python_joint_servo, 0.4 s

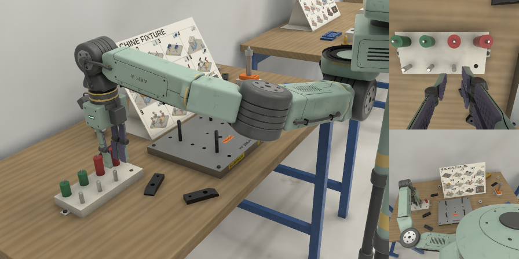R joints -71 103 81 81 78 100 6, 726 280 91, 0 0 -100, -30 -95 0, 26. Torso joints 606. Base. Camera 241 1002 581, 32 -83 -45, -94 -33 -6
arm.servo_j([-1.237, 1.805, 1.418, 1.405, 1.360, 1.753, 0.099])
arm.gripper.move(0.026)
torso.move(0.606)
base.move(0.000, 0.000, 0.000)

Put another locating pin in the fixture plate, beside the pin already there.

arm.servo_j([-1.244, 1.772, 1.445, 1.433, 1.385, 1.717, 0.089])
